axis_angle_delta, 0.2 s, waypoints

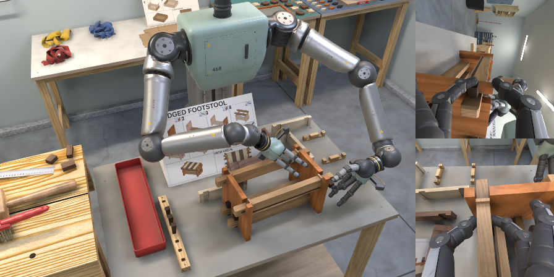R 409 127 1015, -1 74 -68, 100 4 4, 16, tips 0 -19 145, 23 78 145, 0 15 146, -23 83 143. L 590 209 1020, 8 -99 -10, 2 -10 99, 23, tips 0 21 145, 23 -102 129, 0 -19 146, -23 -102 129. Base. Camera 1290 -478 1995, -72 24 -65, 34 94 -3

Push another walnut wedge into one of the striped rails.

right position: 0.0 0.0 0.0; rotation: -0.03 -0.94 0.35 0.1; gripper: 0.1; thumb: 0.0 1.9 -0.8; index: 0.0 -0.1 -0.1; middle: 0.0 -2.4 -1.1; ring: 0.0 0.5 -0.4
left position: -0.4 -0.1 -0.1; rotation: 0.21 0.38 -0.90 0.1; gripper: 2.2; thumb: 0.0 0.0 -0.1; index: 0.0 0.0 0.0; middle: 0.0 0.0 0.0; ring: 0.0 0.0 0.0
base: 0.0 0.0 0.0
